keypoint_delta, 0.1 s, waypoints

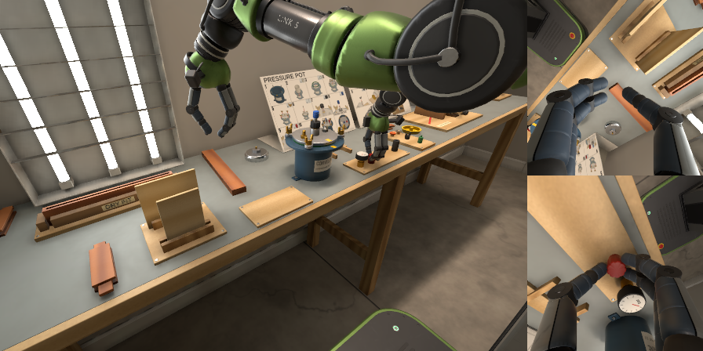R 359 389 795, 1 100 -7, 14 -7 -99, 18, tips 0 -18 146, 12 17 147, -12 18 147. L -112 185 534, 0 100 0, -97 0 25, 19, tips 0 18 145, 12 -18 147, -12 -17 147. Base. Camera 428, -2 50 87, 100 4 0

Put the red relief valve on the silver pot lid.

R500477500502499484498501515t500511496i500491497m500494498 L500500500505499498496500500t500500500i500500500m500500500 B500500500
